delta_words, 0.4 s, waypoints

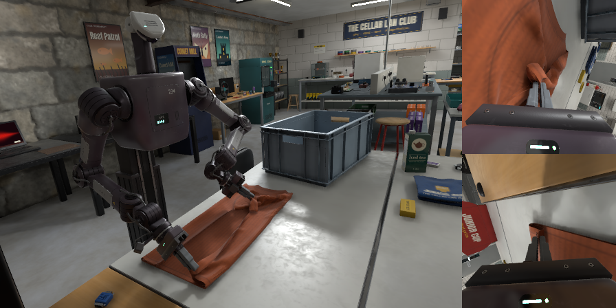R -156 550 677, 65 64 -41, -54 77 34, 4. L 45 544 1105, 76 65 1, 65 -76 -3, 4. Base. Camera 589, -2 30 96, 100 8 0

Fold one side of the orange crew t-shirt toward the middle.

R right 3 up 5 near 2 tipaway 1 tipleft 1 close 2 L right 5 up 10 near 3 tipaway 1 cw 1 tipleft 1 close 3 B500500500
